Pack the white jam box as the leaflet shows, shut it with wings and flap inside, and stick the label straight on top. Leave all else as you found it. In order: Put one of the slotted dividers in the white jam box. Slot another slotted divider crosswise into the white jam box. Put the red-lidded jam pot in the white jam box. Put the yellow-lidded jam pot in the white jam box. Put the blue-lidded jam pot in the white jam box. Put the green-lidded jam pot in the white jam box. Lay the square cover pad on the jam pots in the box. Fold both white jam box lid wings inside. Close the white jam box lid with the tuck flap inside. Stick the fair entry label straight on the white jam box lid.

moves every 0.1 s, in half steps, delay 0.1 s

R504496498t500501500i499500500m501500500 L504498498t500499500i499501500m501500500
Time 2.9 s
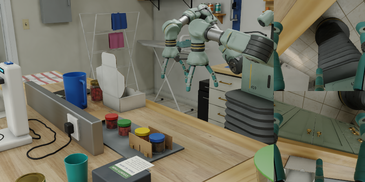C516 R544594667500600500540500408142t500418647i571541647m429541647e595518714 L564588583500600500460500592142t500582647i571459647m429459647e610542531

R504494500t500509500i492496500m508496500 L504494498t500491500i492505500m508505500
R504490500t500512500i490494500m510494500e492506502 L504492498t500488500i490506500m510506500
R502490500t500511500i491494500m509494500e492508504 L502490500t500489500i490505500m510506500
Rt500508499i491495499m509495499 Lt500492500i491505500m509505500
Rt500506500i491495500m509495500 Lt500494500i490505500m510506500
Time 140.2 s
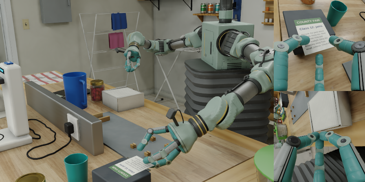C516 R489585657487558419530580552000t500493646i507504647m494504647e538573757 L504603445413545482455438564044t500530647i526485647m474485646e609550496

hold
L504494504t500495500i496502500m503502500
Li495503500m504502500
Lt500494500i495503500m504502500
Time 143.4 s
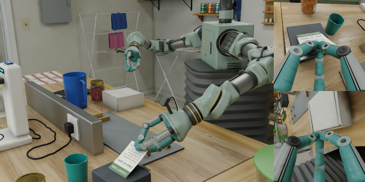C516 R489585657487558419530580552000t500493646i507504647m494504647e538573757 L500591442413545481454439564000t500506647i506496647m492496646e606548496

L506440530504506500500
L507444552506508500500
Re498502498 L505456578508512498500e534508500
L501466598508516498500
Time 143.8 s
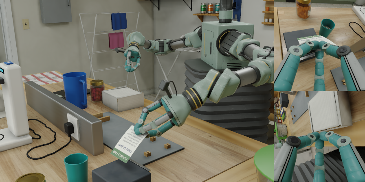C516 R489585657487558419530580552000t500493646i507504647m494504647e538573757 L500581448412546486457437564000t500506647i506496647m492496646e610549496

L498480614508516496500
L498484620510516496500t500492496m508504496
L496490624510514496500
L496492624508512494500
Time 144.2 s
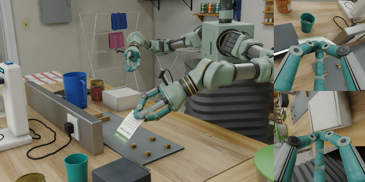C516 R489585657487558419530580552000t500493646i507504647m494504647e538573757 L500578468413548497461434565000t500506647i506496647m492496646e616551497

L494496628508510494500
L494496628506508494500
L494498628506506494500
L492496628506504492500
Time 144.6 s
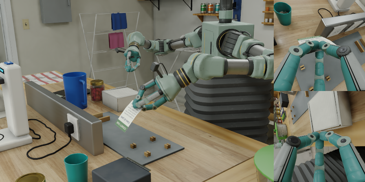C516 R489585657487558419530580552000t500493646i507504647m494504647e538573757 L499578491414551503462433564000t500506647i506496647m492496646e619551497

L490498628506504492500
L488496628506502492500
L486496628504502492500
L486494628504500492500
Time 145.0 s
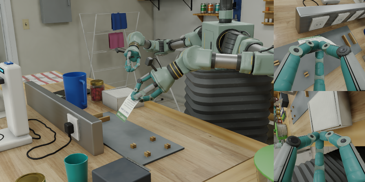C516 R489585657487558419530580552000t500493646i507504647m494504647e538573757 L497578514417556507460433562000t500506647i506496647m492496646e616549497

L484494626502500490500
L484494626502498490500
Re498500498 L480492626502498490500e396460509
L480490626502496490500
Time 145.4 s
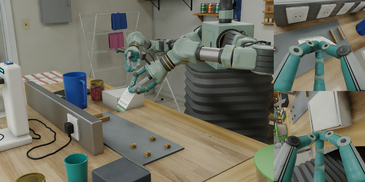C516 R489585657487558419530580552000t500493646i507504647m494504647e538573757 L494578536421560507456434561000t500506647i506496647m492496646e604545496

L476484624500496488500
L476484626500494488500
L474482626500494488500e359440554
L474480618500494488500e369434564
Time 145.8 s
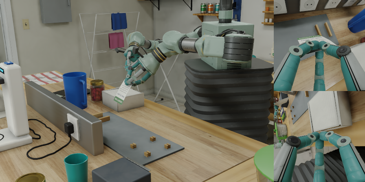C516 R489585657487558419530580552000t500493646i507504647m494504647e538573757 L489576559425566505449437559000t500506647i506496647m492496646e582536501

L483484582e411448551
hold
L504496508
hold
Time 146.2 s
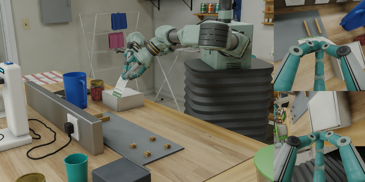C516 R488585658487557419530580552000t500493646i507504647m494504647e538573757 L486574572428569503445440558000t500506647i506496647m492496646e565527510

hold
hold
hold
L500498500
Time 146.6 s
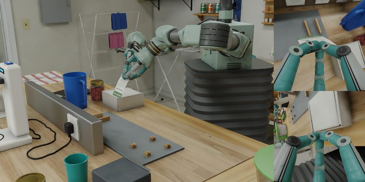C516 R489585657487558419530580552000t500493646i507504647m494504647e538573757 L487574572428569504445440558000t500506647i506496647m492496646e565527509

L500500498
hold
hold
hold
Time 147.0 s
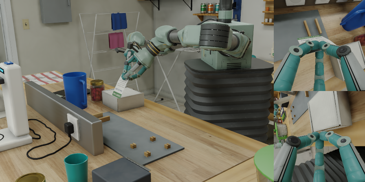C516 R489585657487557419530580552000t500493646i507504647m494504647e538573757 L486574572428569504445440558000t500506647i506496647m492496646e565527509

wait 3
B500499501
L500496500
B500498502
B500497503
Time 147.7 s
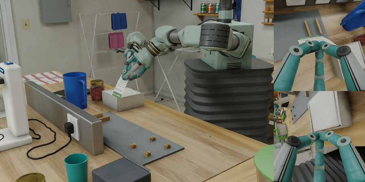C516 R489585657487558419530580552000t500493646i507504647m494504647e538573757 L486575571428569504445440558000t500506647i506496647m492496646e565527509

L500498500500502500500 B500496504
L498498502 B500496504
L498498500500502500500 B500496504
L498498500500502500500 B500495505
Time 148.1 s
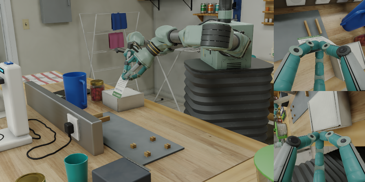C516 R488585657488558419529580552000t500493646i507504647m494504647e537573758 L486574571428569503445440558000t500506647i506496647m492496646e566528510

L498498498500504500500 B500494505
L496498498 B500494506
L496496500 B500494507
L494496500500504500500 B500493507
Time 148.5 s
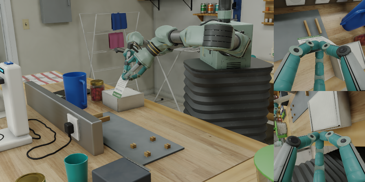C516 R488585658489558419528580553000t500493646i507504647m494504647e535573759 L486575572428569504445440558000t500506647i506496647m492496646e569528512

L494498498 B501492507
L494498498500504500500 B501492508
L494498500500504500500 B500491509
L494496498500504500500 B500490510
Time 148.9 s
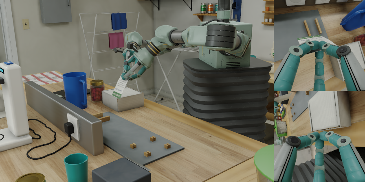C516 R487585658491558419527580554000t500493646i507504647m494504647e532573760 L486575571428569504445440558000t500506647i506496647m492496646e571528514

L496496498500504500500 B500490510
L494496500500504500500 B500490510
L490498498500506500500 B500489511
L490498498500506500500 B500489512
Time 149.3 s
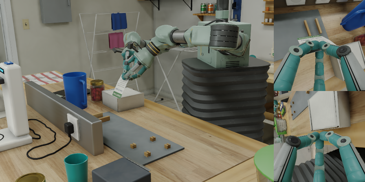C516 R487585659493557418525580554000t500493646i507504647m494504647e528573762 L486574572428570503445440558000t500506647i506496647m492496646e575529516

L490498498500506502500 B501488512
L490496498500506502500 B501488512
L490496498500506500500 B500487512
L490496500500506500500 B500487513
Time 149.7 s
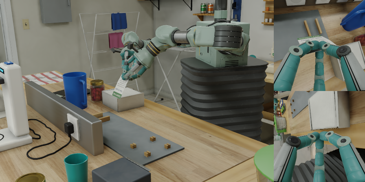C516 R486585659496558418524580555000t500493646i507504647m494504647e523573764 L486575571428569504445440558000t500506647i506496647m492496646e579530520

L490496500500506500500 B500486514
L488498498500506500500 B500486514
L488498498500506500500 B500486514
L488498498500508500500 B501486515
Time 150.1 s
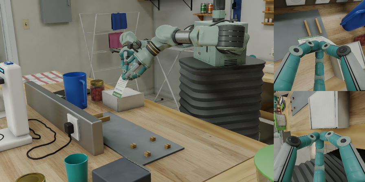C516 R485585660499558418521580556000t500493646i507504647m494504647e518573766 L486574572428570504445440558000t500506647i506496647m492496646e583530524

L488498498500508500500 B501485515
L486498496500508500500 B501484515
L486496498500506502500 B500484516
L488496498500508502500 B500484516
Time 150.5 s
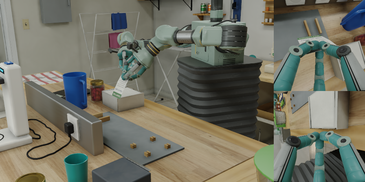C516 R483585660503558418519580557000t500493646i507504647m494504647e512573768 L486575571428570504445440558000t500506647i506496647m492496646e586530529

L488496498500508500500 B500484516
L488498496500508500500 B501484516
L484498498500508500500 B501483517
L484498498500508500500 B501483517
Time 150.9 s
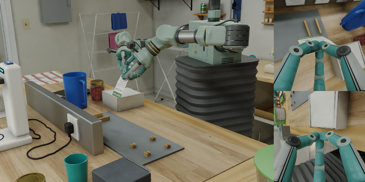C516 R482585661507557418516580558000t500493646i507504647m494504647e506573770 L486574572428569504445440558000t500506647i506496647m492496646e590531535

L484496498500508500500 B500483518
L486496498498508500500 B500483518
L486496498498508500500 B500482518
L486496498500508500500 B501482517
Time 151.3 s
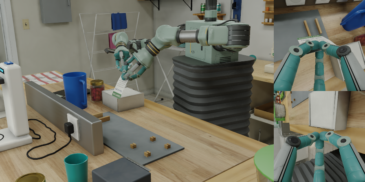C516 R480585661511558419513580559000t500493646i507504647m494504647e499573771 L486575571428570504445440558000t500506647i506496647m492496646e594531542

L484498498500508500500e486496504 B501482518
L482498496500508502500 B501482518
L484498496500508502500 B500482518
L484496498500508500500 B500482518
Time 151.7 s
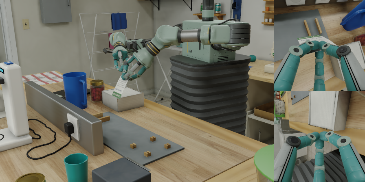C516 R479585661515558420510580559000t500493646i507504647m494504647e491573772 L486575572428570504445440558000t500506647i506496647m492496646e596530549

Rm504497497 L486496498500508500500 B500482518
L484496498500510500500 B501481518
L484498496500510500500 B501481519
Rt500504499i496498498 L482498498500508500500 B501482519
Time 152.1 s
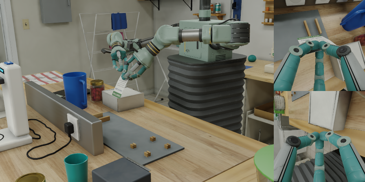C516 R477585662519558421507580560000t500493646i507504647m494504647e484573773 L486574572428569504445440558000t500506647i506496647m492496646e598531556

L484498498500508500500 B500482518
L486496498500508502500 B500482518
Rt500504498 L486496498500508502500 B501482519
L484496498500508500500 B501482519
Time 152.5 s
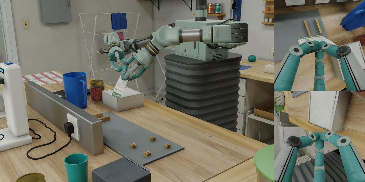C516 R475585662524558422504580560000t500493647i507504647m493504647e476573774 L486575572428570504445440558000t500506647i506496647m492496646e599531563

L482500496500508500500 B500481518
L482498498500510500500 B500482518
L486496500500508500500 B501482518
L486496498500508500500 B501482517
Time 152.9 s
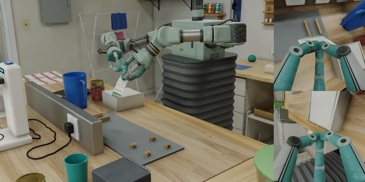C516 R474585662528558423501580560000t500493647i507504647m493504647e468573774 L486575571428569504445440558000t500506647i506496647m492496646e599532570

L486498496500508500500 B500482517
L484498498500508500500 B500483517
L486496498500508500500 B501483518
L486496500500508500500 B501483517
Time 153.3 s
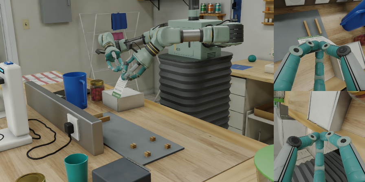C516 R472585662532558425497580560000t500493647i507504647m493504647e461573773 L486575572428570504445440558000t500506647i506496647m492496646e599533577

L484498498500508500500 B501483517
L484498498500508500500 B500484516
L486496498500508502500 B500484516
L488496500498508502500 B500484516
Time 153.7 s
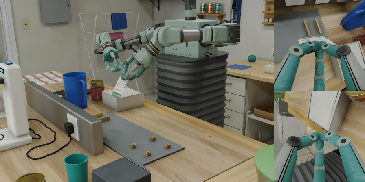C516 R471585662535558426494580560000t500493647i507504647m493504647e454573773 L485575571428570504445440558000t500506647i506496647m492496646e597534584

L488496498498506500500 B501484516
L486498498500506500500 B501485515
Rt500503498 L486498498500506500500 B500485515
L488498498500508500500 B500485515
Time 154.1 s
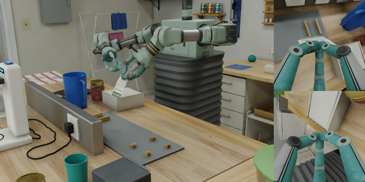C516 R469585662539557428492580559000t500493647i507504647m493504647e447573772 L485574572428569504445440558000t500506647i506496647m492496646e596535590

L490496500 B501486515
L488496502500506500500 B501486514
L488498498500506500500 B500487513
L488498498500506500500 B500487513
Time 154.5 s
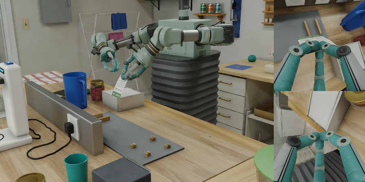C516 R468585662542557430489580559000t500493646i507504647m493504647e441573770 L486574572428569504445440558000t500506647i506496647m492496646e594536595

L490496500500506500500 B500487513
L492498500500506500500 B500488512
L490496500500506502500 B500489511
L492496500500506502500 B501489511
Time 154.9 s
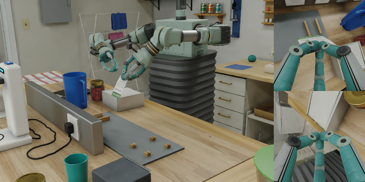C516 R467585662544557431487580559000t500493646i507504647m493504647e436573769 L486575572428570504445440558000t500506647i506496647m492496646e592536600

L492498498500504500500 B501489511
Rm505496498 L492498500500504500500 B500490510
L492498500500504500500 B500490510
L494496502500504500500 B500490509
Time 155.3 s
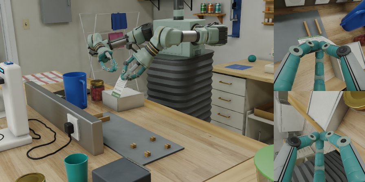C516 R466585662547558433485580558000t500493646i507504647m493504647e432573768 L485575571428569504445440558000t500506647i506496647m492496646e590537604

L494496502500504500500 B500491509
L492498502498504500500 B500492508
L496498500500504500500 B500493508
L496498500500504500500 B500493507
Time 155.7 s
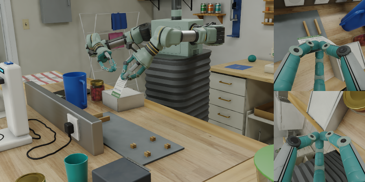C516 R465585662548557434484580558000t500493646i507504647m494504647e428573767 L485574572428569504445440558000t500506647i506496647m492496646e588537608

L496498500 B500493507
L496496502500502500500 B500494506
L496496502500502500500 B500495505
L498496502 B501495504
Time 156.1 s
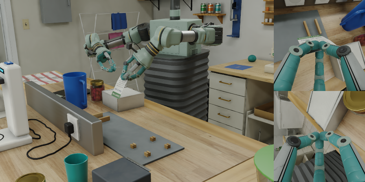C516 R465585661550557435482580557000t500493646i507504647m494504647e426573766 L485575572428569504445440558000t500506647i506496647m492496646e586537610

L500498500500502500500 B501496504
L498498502500502500500 B500496504
B500497503
L500496504498502500500 B500497503
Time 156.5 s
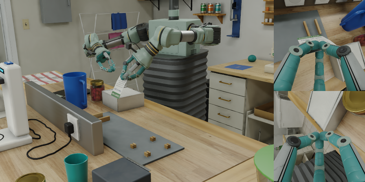C516 R464585661550557436482580557000t500493646i507504647m494504647e424573766 L485575571428569505445440558000t500506647i506496647m492496646e584538612

hold
B500499501
hold
hold
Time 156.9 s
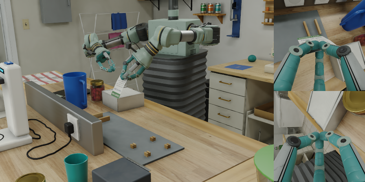C516 R464585661551557436481580557000t500493646i507504647m494504647e423573765 L485574572428570504446440559000t500506647i506496647m492496646e584538612

hold
hold
R500496496508496510500 L501504538498498504500
R498496490516490520500t500501499i498500498m502498498 L501512574494498510500
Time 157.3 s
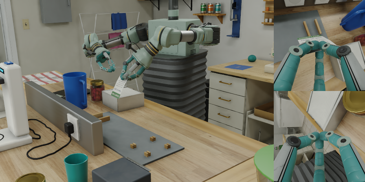C516 R464585661551558436481580557000t500493646i507504647m494504647e423573765 L485575572428570504446440559000t500506647i506496647m492496646e584538612

R498492484524486528500t500495500i504503500m496502499 L501518606492498514500
R498494482528486530500t500492500i507505500m492504499 L502518616492498516500
R498492482528486532500 L500518622494498516500
R496494482528484534500 L498520626494498518500
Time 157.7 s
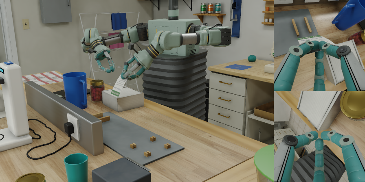C516 R463585659544574450464566566010t500487646i511507646m489506646e422564756 L485578589423564499449439561000t500506647i506496647m492496646e596539611

R496494484528484534500i502501500 L496520626494498518500
R496496484528486532500 L498520624494498516500
R496496484528486530500m500500501 L498520622496498516500
R496496482528486532500i500499500 L498520622496498516500
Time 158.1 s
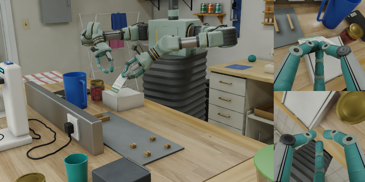C516 R461585656532589467446545571016t500485646i514509647m486508646e424551742 L484582611417555496455437563000t500506647i506496647m492495646e603540612

R498496482528484534500i499499500m501499500 L499516602496498514500
R498496482528484534500 L499506562496498510500
R498496482528484534500 L500500524
R498496482528484532500m501500500
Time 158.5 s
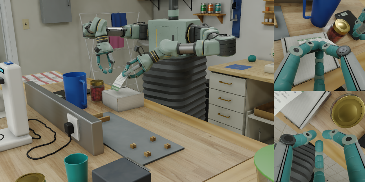C516 R460585653515598487432520571015t500485646i513508647m486507647e430539729 L484584627413549493459435564000t500506647i506496647m492496646e602550611

R498496486524488528500
R498496492514492518500
hold
hold
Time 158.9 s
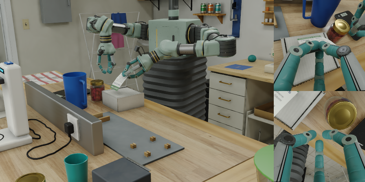C516 R459585650500600500426500567014t500485646i513508647m487507647e438529718 L484585627413548493459435564000t500506647i506496647m492495646e602551611

hold
hold
hold
R502498504 L502496504
hold
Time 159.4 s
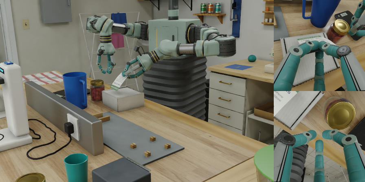C516 R459585650500600500425500567014t500485646i513508647m487507647e438529718 L483585627413549493459435564000t500506647i506496647m492495646e602551611

hold
R500498504
hold
hold
R514508468 L502510504
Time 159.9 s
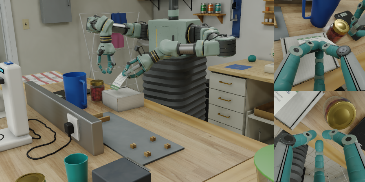C516 R459585650500600500425500567014t500485646i513508647m487507647e438529718 L484584627413549493459435564000t500506647i506496647m492495646e602551611

R527516432 L506522504
R539522407 L508532504
R539522405 L510532502
R537524418 L512532504
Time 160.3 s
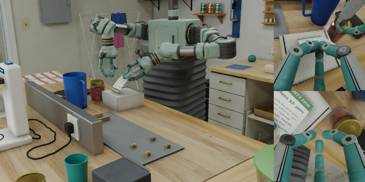C516 R464588638500600500425500567014t500485646i513508647m487507647e445531709 L484589627413549493459435564000t500506647i506496647m492495646e603553612

R531526436 L510528508
R525530458 L510528510
R520534472 L508526512
R518536482 L508526510
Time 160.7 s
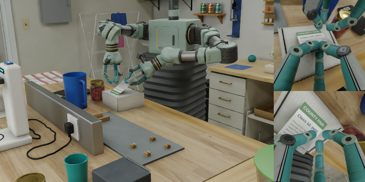C516 R469593626500600500425500567014t500485646i513508647m487507647e457534697 L486594628413548493459435564000t500506647i506496647m492495646e604558612

R518536484 L506524510e502514502
R514534490 L504516506
R510532498 L502510504
R504530504
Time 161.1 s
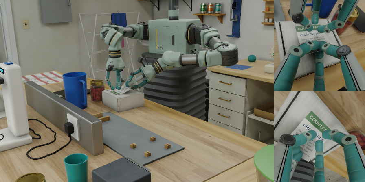C516 R472600623500600500425500567014t500485646i513508647m487507647e462539693 L487599629413548493459435564000t500506647i506496647m492495646e605561613

R502524506 Lt500494497i493504496m506503497
R500516506 L498498504502500498500t500498499i497502499m502501499
R502514506 L498498502502500496500t500501500i501500500m499500500
R502514504t500501500m498501501 L496496502504500492500t500502500i502499500m498499500
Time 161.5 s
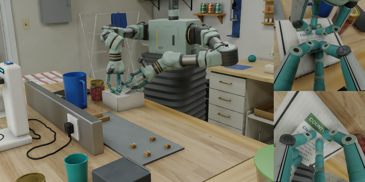C516 R472603623499600499425500567013t500485646i513508646m489507646e461541693 L488599629413549493458435564000t500506647i507496648m492495646e605561613

L496496500504502490500t500503500i503498500m497499500
Rm497501501 L496496500506502488500t500504500i503498500m496498500
L496498500506502488500t500512500i510494499m488494500
Rt500500501 L496498500506502486500t500513500i510494499m485493500
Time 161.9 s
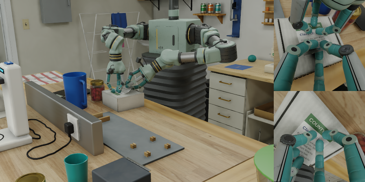C516 R472604623499600499425500567013t500485646i512508646m488507646e462541693 L487599628416554496455436562008t500511647i510494648m488493646e603557612

Ri501499502m497501502 L496498500504502486500i508496499m486493499
Rt500499501 L496496502504502488500m489495500
R500514506m496501502 L498498502504502488500m492497500
Ri502499502m496501502 L500500502506500488500
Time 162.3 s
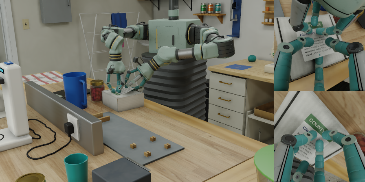C516 R472603623499600499425500567012t500486647i512508646m488507646e462541693 L486599628420561498451437561031t500522647i519489647m477486646e600552611

L500500502506500488500
Ri503499502 L500500504506502488500m496499501
Rt500498501i504499502 L502498504504502490500m496500501
L504498506m497500501
